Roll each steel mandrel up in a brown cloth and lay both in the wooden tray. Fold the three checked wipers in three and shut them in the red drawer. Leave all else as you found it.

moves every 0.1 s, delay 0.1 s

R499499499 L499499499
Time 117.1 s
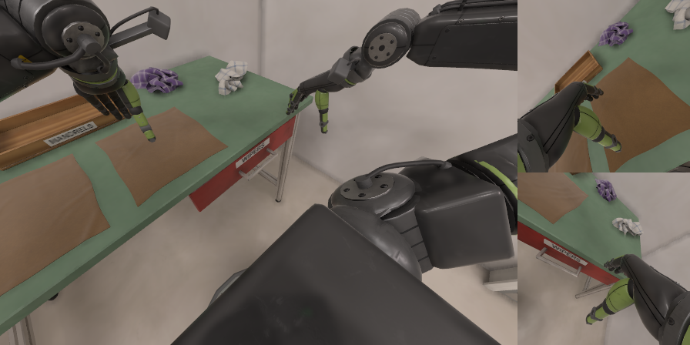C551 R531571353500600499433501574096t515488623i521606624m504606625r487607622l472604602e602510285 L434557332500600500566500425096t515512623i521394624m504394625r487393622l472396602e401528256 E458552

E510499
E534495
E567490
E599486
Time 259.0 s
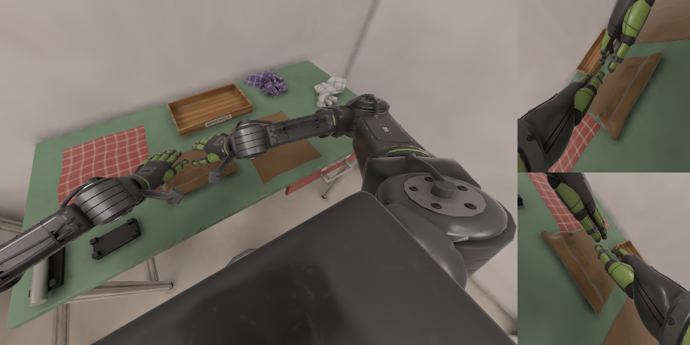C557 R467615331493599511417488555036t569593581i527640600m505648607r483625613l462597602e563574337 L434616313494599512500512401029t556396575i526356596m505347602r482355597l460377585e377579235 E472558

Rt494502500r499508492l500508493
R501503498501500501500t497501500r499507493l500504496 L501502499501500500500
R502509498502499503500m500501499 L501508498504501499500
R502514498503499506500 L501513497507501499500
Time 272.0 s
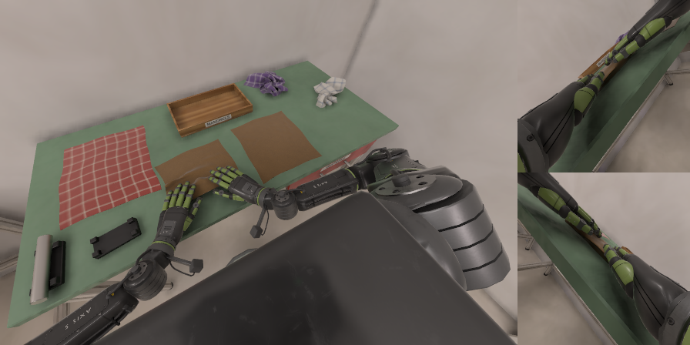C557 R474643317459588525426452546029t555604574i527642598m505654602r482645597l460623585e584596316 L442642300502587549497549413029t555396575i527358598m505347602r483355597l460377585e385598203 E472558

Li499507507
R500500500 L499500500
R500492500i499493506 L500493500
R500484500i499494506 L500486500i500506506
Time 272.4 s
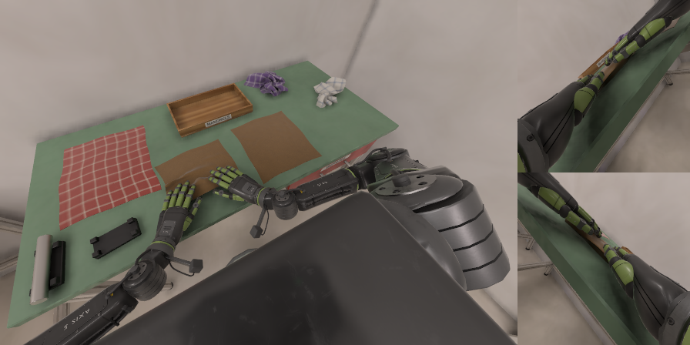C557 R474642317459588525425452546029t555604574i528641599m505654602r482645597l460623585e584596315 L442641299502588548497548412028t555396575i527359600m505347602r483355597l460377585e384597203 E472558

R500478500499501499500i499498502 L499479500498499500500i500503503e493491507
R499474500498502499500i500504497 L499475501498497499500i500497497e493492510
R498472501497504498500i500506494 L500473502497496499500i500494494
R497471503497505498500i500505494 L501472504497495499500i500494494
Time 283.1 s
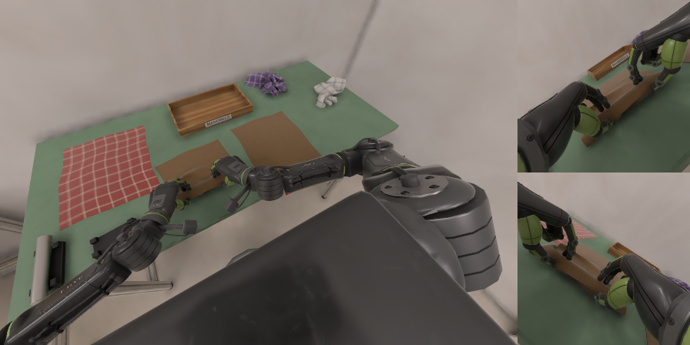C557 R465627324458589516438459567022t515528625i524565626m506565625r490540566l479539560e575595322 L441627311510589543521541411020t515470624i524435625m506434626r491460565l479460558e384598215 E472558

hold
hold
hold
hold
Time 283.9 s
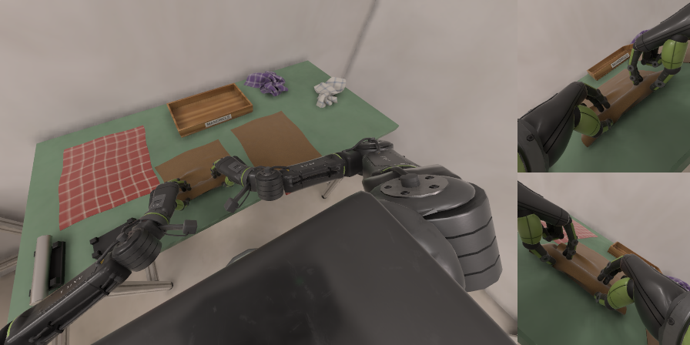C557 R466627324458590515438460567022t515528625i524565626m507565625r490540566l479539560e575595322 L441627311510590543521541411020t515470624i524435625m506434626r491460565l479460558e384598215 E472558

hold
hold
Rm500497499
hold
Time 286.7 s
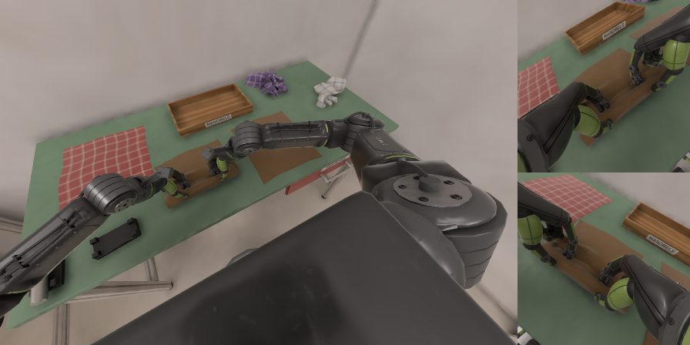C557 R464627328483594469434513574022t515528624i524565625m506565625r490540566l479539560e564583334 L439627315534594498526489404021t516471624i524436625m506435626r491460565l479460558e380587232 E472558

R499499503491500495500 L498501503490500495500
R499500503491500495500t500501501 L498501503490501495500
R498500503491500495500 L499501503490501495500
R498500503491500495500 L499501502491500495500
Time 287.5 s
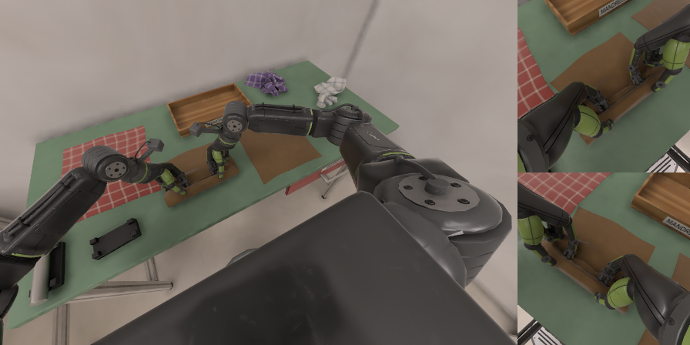C557 R462628330498581442439545565022t515528625i524565625m506566625r490540566l479539560e556581336 L437627317549582470520456413021t516472624i524436625m506435625r491460565l479460558e382585241 E472558

R499500502493500496500 L499501502493500496500
R499500502493500497500 L499501502493500496500
R499500502494500497500 L499501502494500497500
R499500501495500497500 L500500501495500497500
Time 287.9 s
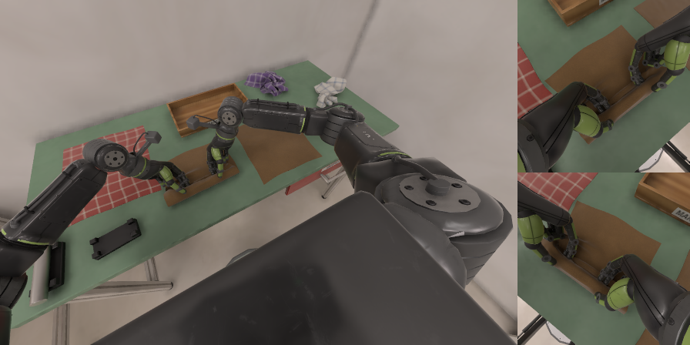C557 R462628331502574433442555560022t515528624i524565625m506565625r490540566l479539560e552581337 L437628318554575461517445418021t516472625i524436625m506435625r491460565l479460558e384585245 E472558

R500500499497500498500
R501499499
L500499499500500500500
hold
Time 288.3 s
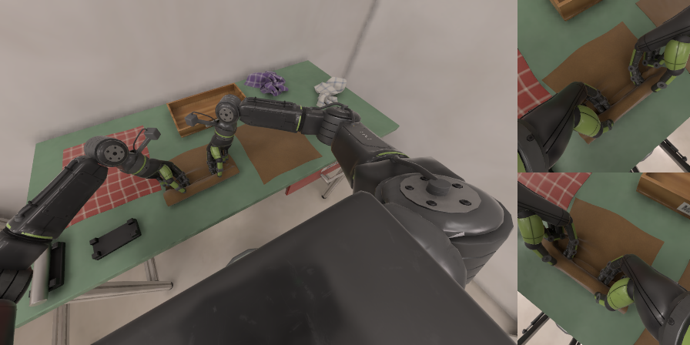C557 R462628331504571429444560557022t515528624i524565625m506565625r490540566l479539560e550581337 L437628318556571458516441421020t516472624i524436625m506436625r491460565l479460558e385585247 E472558

hold
hold
hold
hold
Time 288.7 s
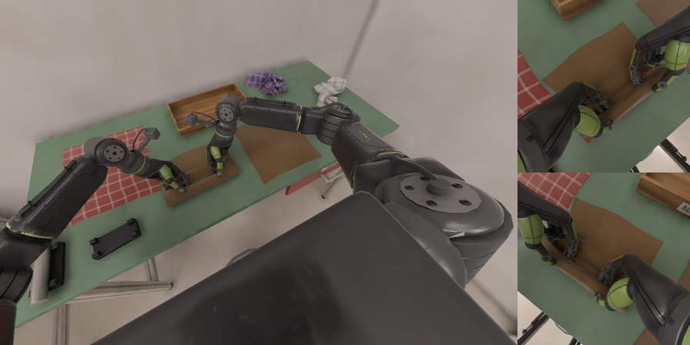C557 R462628331504571430444560557022t515528624i524565625m506565625r490540566l479539560e550581337 L437628318556571457516441421020t516471624i524436625m506436625r491460565l479460558e385585247 E472558

hold
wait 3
R499499501503500502500 L500499501503500502500
R498498502505500503500 L499498503505500503500
R498497503506500503500 L498498503506500504500
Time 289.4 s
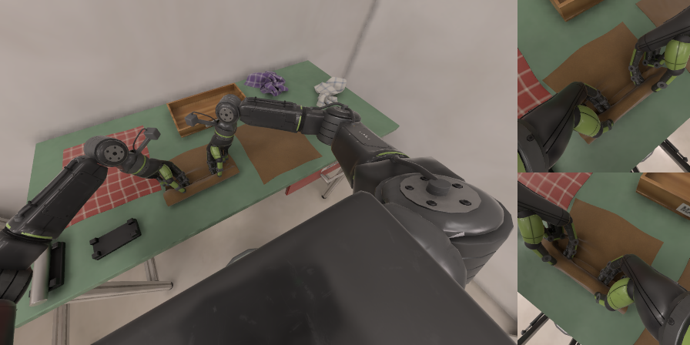C557 R462628331504571430444559557022t515528624i524565625m506565625r490540566l479539560e550581337 L437628318556571458516441421020t516471624i524436625m506436625r491460565l479460558e385585246 E472558

R498496503507500504500 L497498503507500504500
R498496503507500504500 L498498503507500504500
R498497503507500504500 L498498503507500504500
R499498503507500504500 L499499503507500504500
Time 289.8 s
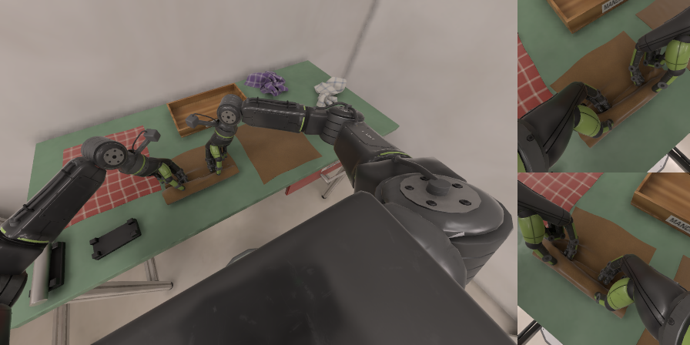C557 R460627333500579438440549563022t515528624i524565625m506566625r490540566l479539560e552580337 L435627320551579466519451415020t516472624i524437625m506436625r491460565l479460558e384585245 E472558

R499498503507500503500 L498499502507500504500
R498498503507500503500 L498499502507500504500
R498497503507500504500 L498499503507500503500
R498498503507500504500 L498500503507500503500
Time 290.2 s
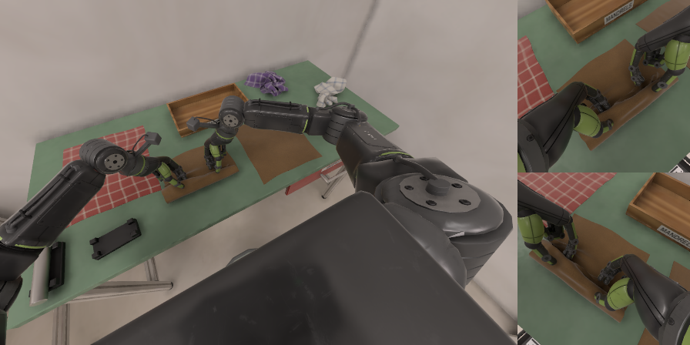C557 R459627335496585447438539568022t515528624i524565625m506566625r490540566l479539560e554580337 L434626322546585475522461410020t516472624i524437625m506436625r491460565l479460558e383585243 E472558

R498498503506500503500e503497501 L499500503507500504500
R499499502504500502500 Lt499500500i500498500m500499500l500501501
hold
Lt499500500
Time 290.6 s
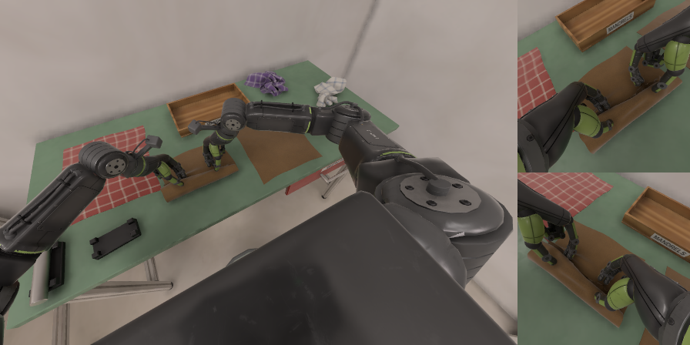C557 R458626337492588454436531570022t515528624i524565625m506566625r490540566l479539560e555579337 L433626325543589482523470407021t516472625i524437625m506436625r491460565l479460558e382585242 E472558

Lt498500500
R501499499 L501501498t498499500
R501495499 L500497498
R500491499t499501500 L500493498501500500500
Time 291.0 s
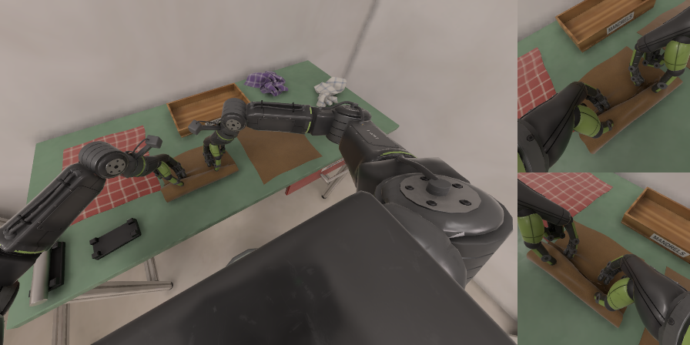C557 R459626337492589454436530571022t515528624i524565625m506566625r490540566l479539560e556579337 L433626324543589482523470407022t516472625i524435625m506435625r491460565l479461559e382585242 E472558

R500490498502500502500t500501500 L501492498503500501500
R501493497505500503500 L502494498505500503500
R503496496508500504500 L502496496508500505500t501500500e496498493
R503497494511500505500 L503497495511500506500
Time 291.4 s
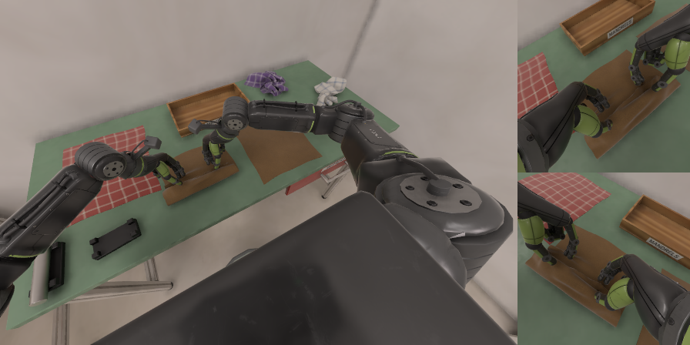C557 R459623337489590459435525572022t515529624i524565625m506566625r490540566l479539560e557579337 L434623324540591487524476406021t514471625i524435625m506435625r491460565l479461559e382584241 E472558

R504498492512500506500 L504498493512500506500
R505498491512500507500 L505499491512500506500
R506498490513500507500 L505499491512500507500
R506499489513500507500 L505498491513500507500
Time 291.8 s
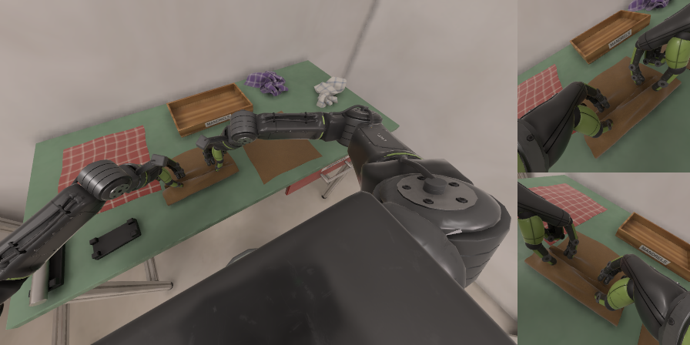C557 R460623335481595473434508575021t515529624i524565625m506566625r490540566l479539560e562580335 L434623322532595502526493404021t515471625i524435625m506435625r491460565l479461559e380586235 E472558

R505500490513500507500 L505499491513500507500
R505499491512500507500 L505500492512500507500
R504499492512500506500 L505499493512501506500
R504500494511500506500 L504500494511501506500
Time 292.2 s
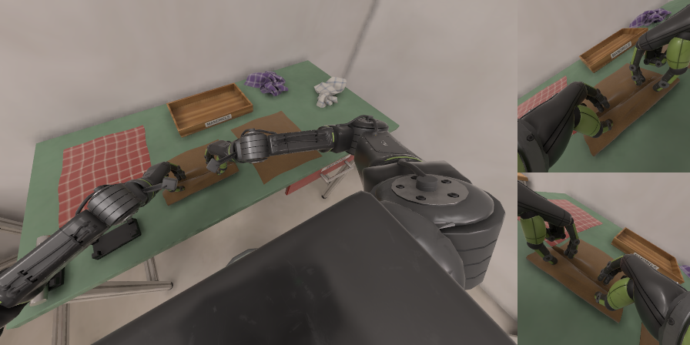C557 R462623331470595494435484574021t515529624i524565625m506566625r490540566l479539560e568585332 L436623319521595522525517405021t515471625i524435625m506435625r491460565l479461559e380589228 E472558

R502503495509500505500 L502502495509500505500
R502505497507500503500 L502505497507500503500
R501507498505500502500 L501508498504500502500
R501509499503500502500e503504496 L500509499503500502500
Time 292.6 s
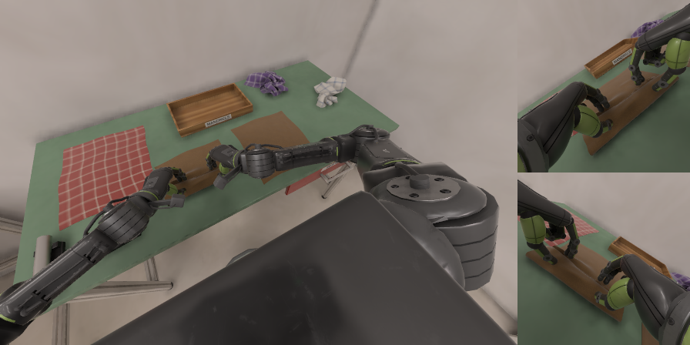C557 R462624330464593506436471571021t515529624i524565625m506566625r490540566l479539560e571589328 L437624318515593534523530407021t515471625i524435625m506435625r491460565l479461559e382593223 E472558

R500506499 L501506499
hold
hold
hold
R500499501497500498500 L499499501497500499500
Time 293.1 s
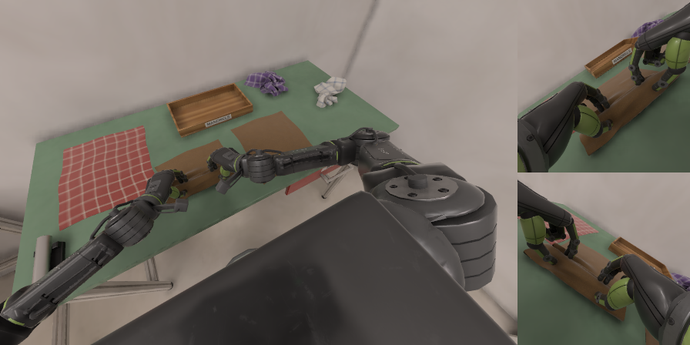C557 R462627330463593507436469570021t515529624i524565625m506566625r490540566l479539560e571590327 L437627318514592536523532408022t515472625i524435625m506435625r491460565l479461559e383595222 E472558

R499499502494500497500 L499499502494500497500
R498498503493500496500 L499498503492500495500e495490511
R498498503492500495500 L498498503492500495500
R499498503490500495500 L497498503491500495500
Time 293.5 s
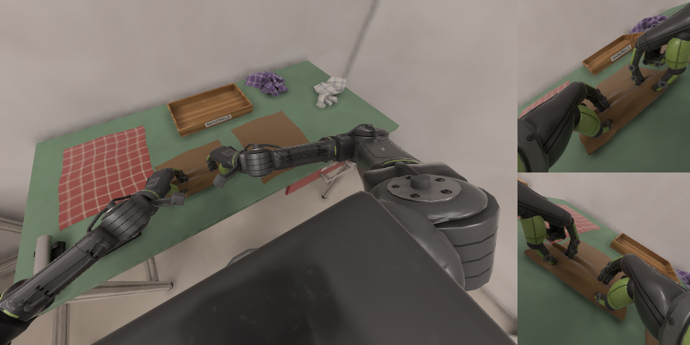C557 R462627331466594501435476572022t515529624i524565625m506566625r490540566l479539560e570588329 L436626319518594528524524406022t515472625i524435625m506435625r491460565l479461559e381593225 E472558

R499498503489500495500 L498498503490499495500
R498498504489500495500 L498499504489499495500t499500500
R497499504489500494500 L498499504489500494500
R497499504489500494500 L497499505489500493500
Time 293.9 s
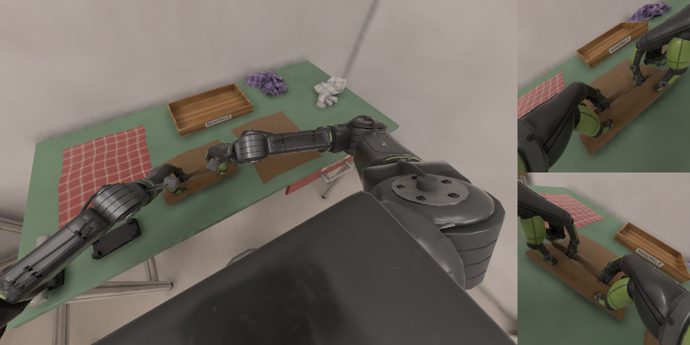C557 R461626332474596486434493575022t515529624i524565625m506566625r490540566l479539560e567585332 L436626320525596514526508404022t515472625i524435625m506435625r491460565l479461559e380589230 E472558

R498499504489500494500 L497499505488500494500
R498499505488500493500 L497499504488500494500
R498500505488500493500e487490508 L498500504488500493500t500499499
R497500504488500494500 L497500504488500493500
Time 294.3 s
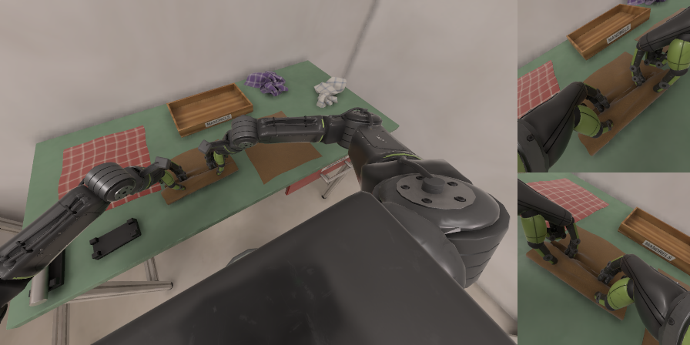C557 R460627334483594469434513574022t515529624i524565625m506566625r490540566l479539560e562581335 L435627322534594497525488404023t515472625i524435625m506435625r491460565l479461559e380586236 E472558

R498500504488500494500 L497500504489500494500
R498500504488500494500 L498500504489500494500
R498500504489500494500 L498500504489500494500e504494516
R498500504490500494500 L498500504489500494500
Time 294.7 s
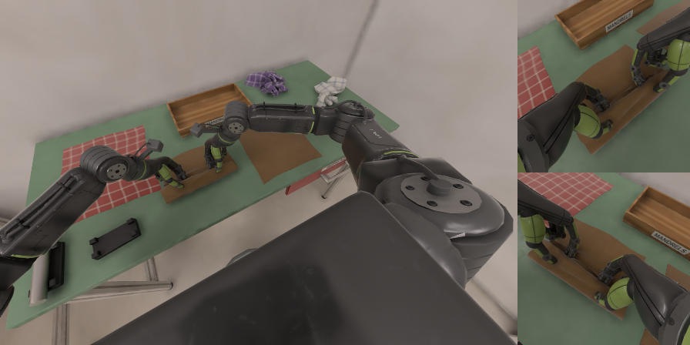C557 R460627335492588452436532570022t515529624i524565625m506566625r490540566l479539560e557578337 L434627323544588481523468408022t515472624i524435625m506435625r491460565l479461559e382584241 E472558

R498500503490500495500 L498500504490500495500
R498501502490500495500 L499501503491500495500
R499501502491500495500 L499501502491500496500
R499500502492500496500 L498501502492500496500t500499500
